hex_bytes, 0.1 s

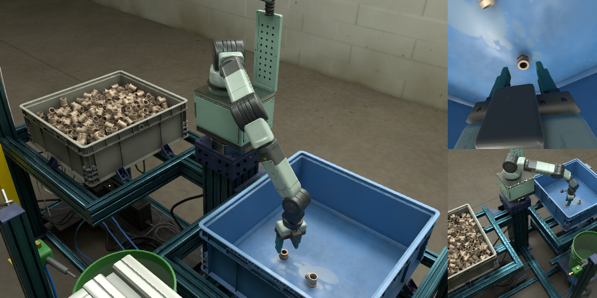R 230 1117 1086, -4 99 10, -94 -1 -34, 56. Camera 1885, 0 55 84, 100 -1 0

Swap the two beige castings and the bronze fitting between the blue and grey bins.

8737DA7C37ED8CA7C2673
